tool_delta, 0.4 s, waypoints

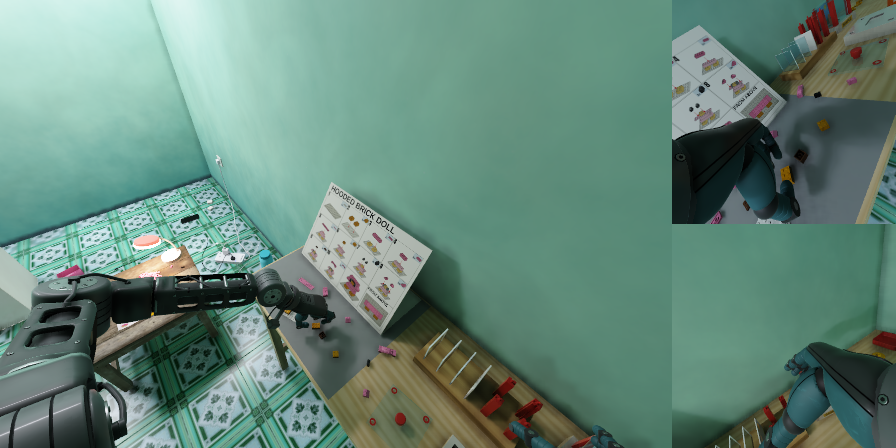R 321 482 94, 2 65 76, 100 5 -7, 96, tips 15 -12 123, 21 106 124, 4 106 125, -13 107 122. L -62 760 410, 0 100 0, -98 -1 -20, 21, tips 17 -22 106, 17 -72 108, 6 -44 75, -10 -40 66. Base. Head 51 41. Camera 1540, 0 66 75, 100 0 0

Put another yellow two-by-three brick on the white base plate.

R500500500 L494498514500500501501t500500500i500500500m499501500r500499500 B500500500
